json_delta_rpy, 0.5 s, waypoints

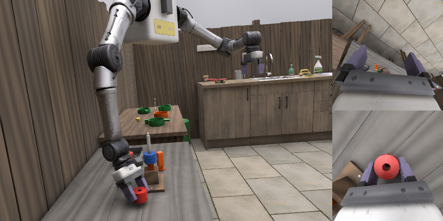R 261 -553 759, 52 -4 -85, -8 -100 0, 53. L 485 211 1126, 1 -3 -100, 88 -47 2, 94. Base. Camera 780 -1154 1188, -52 83 -18, 85 52 -7

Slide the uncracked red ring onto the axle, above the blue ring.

{"right": {"position": {"x": -15.1, "y": 46.4, "z": 178.6}, "rotation": {"roll": 0.2, "pitch": -0.1, "yaw": -14.5}, "grip": 0.46}, "left": {"position": {"x": -0.1, "y": -1.0, "z": -0.2}}}
